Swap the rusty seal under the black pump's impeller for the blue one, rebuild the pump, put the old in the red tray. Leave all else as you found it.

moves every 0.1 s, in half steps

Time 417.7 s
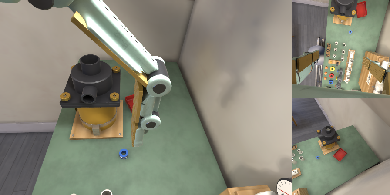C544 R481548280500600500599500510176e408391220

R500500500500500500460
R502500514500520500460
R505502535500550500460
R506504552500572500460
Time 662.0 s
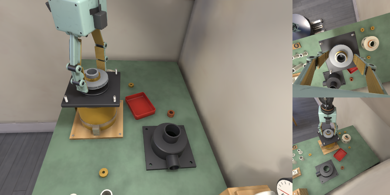C544 R466589364500600500530500595108e421429284

R500500500500500500460
R500500500500500500460
R500500500500500500490
R500500500500500500490
R500502500500500500490
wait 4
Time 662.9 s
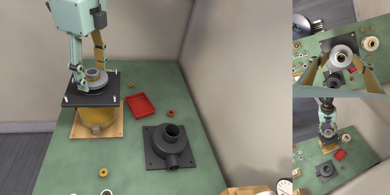C544 R466589364500600500530500595098e421429284

R500502500500534500500
R500502500500568500500
R500502500500586500500
R500502500500586500500
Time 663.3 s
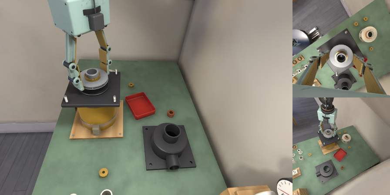C544 R466589364500600500564500577098e421429284

R500502500500584500500
R500502500500584500500
R500502500500586500500
R500502500500584500500
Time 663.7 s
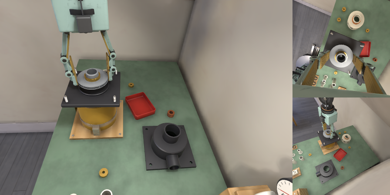C544 R466589364500600500597500526098e421430284

R500502500500584500500
R500502500500584500500
R500502500500584500500
R500502500500584500500
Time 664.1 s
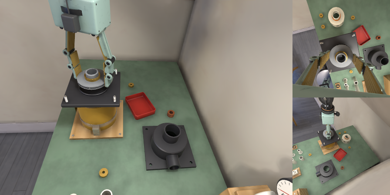C544 R466589364500600500594500466098e421430284

R500502500500584500500
R500502500500584500500
R500502500500584500500
R500502500500584500500
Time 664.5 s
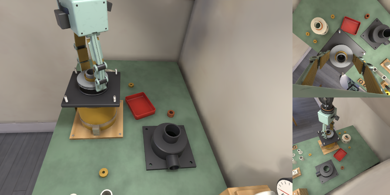C544 R466589364500600500557500418098e421429284

R500502500500584500500
R500502500500586500500
R500502500500584500500
R498502501500584500500
